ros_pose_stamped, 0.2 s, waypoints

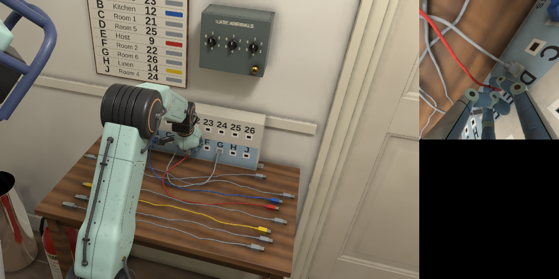R 603 -10 64, 47 -1 -88, 88 0 47, 14, tips 0 25 108, 10 2 146, -9 2 147. Base. Camera -409 -289 843, 80 17 -57, 24 -97 6
pose: {position: {x: 0.6026, y: -0.0105, z: 0.0639}, orientation: {x: 0.686, y: 0.686, z: 0.166, w: 0.176}}
gripper: {position: 0.0142}
thumb: {thumb_x: 0.0000, thumb_y: 0.0255, thumb_z: 0.1084}
index: {index_x: 0.0099, index_y: 0.0024, index_z: 0.1464}
middle: {middle_x: -0.0094, middle_y: 0.0023, middle_z: 0.1468}
base: {forward: 0.0000, left: 0.0000, turn_left: 0.000}

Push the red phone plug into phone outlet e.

pose: {position: {x: 0.6088, y: -0.0086, z: 0.0620}, orientation: {x: 0.686, y: 0.685, z: 0.169, w: 0.179}}
gripper: {position: 0.0261}
thumb: {thumb_x: 0.0000, thumb_y: 0.0255, thumb_z: 0.1068}
index: {index_x: 0.0080, index_y: 0.0154, index_z: 0.1482}
middle: {middle_x: -0.0103, middle_y: 0.0176, middle_z: 0.1497}
base: {forward: 0.0002, left: 0.0000, turn_left: 0.000}
